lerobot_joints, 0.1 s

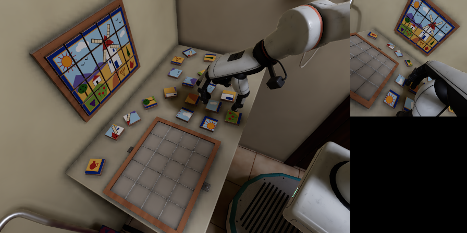R joints -2 -15 135 11 29 -35, 506 68 977, 0 0 -100, 97 26 0, 75, tips 21 18 177, 33 115 178, 9 115 178, -14 57 94, -30 56 84. Torso joints 463. Base. Camera 310 437 1437, 46 -39 -79, -72 -69 -8
{"j1.pos": -2.0, "j2.pos": -15.3, "j3.pos": 134.7, "j4.pos": 11.4, "j5.pos": 29.4, "j6.pos": -34.9, "grip.pos": 55, "thumb_x.pos": 21.5, "thumb_y.pos": 18.2, "thumb_z.pos": 176.7, "index_x.pos": 33.4, "index_y.pos": 114.6, "index_z.pos": 178.2, "middle_x.pos": 8.5, "middle_y.pos": 114.6, "middle_z.pos": 177.8, "ring_x.pos": -14.1, "ring_y.pos": 56.9, "ring_z.pos": 93.6, "little_x.pos": -30.4, "little_y.pos": 55.6, "little_z.pos": 84.4, "t1.pos": 463.1, "forward.pos": 0.0, "left.pos": 0.0, "turn_left.pos": 0.0}

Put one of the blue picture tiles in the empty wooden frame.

{"j1.pos": -1.9, "j2.pos": -15.3, "j3.pos": 134.7, "j4.pos": 11.4, "j5.pos": 29.5, "j6.pos": -35.1, "grip.pos": 55, "thumb_x.pos": 21.6, "thumb_y.pos": 18.1, "thumb_z.pos": 176.7, "index_x.pos": 33.6, "index_y.pos": 114.1, "index_z.pos": 178.1, "middle_x.pos": 8.5, "middle_y.pos": 114.8, "middle_z.pos": 177.8, "ring_x.pos": -14.2, "ring_y.pos": 57.6, "ring_z.pos": 93.5, "little_x.pos": -29.5, "little_y.pos": 55.1, "little_z.pos": 84.1, "t1.pos": 463.2, "forward.pos": 17.8, "left.pos": 24.0, "turn_left.pos": 0.0}
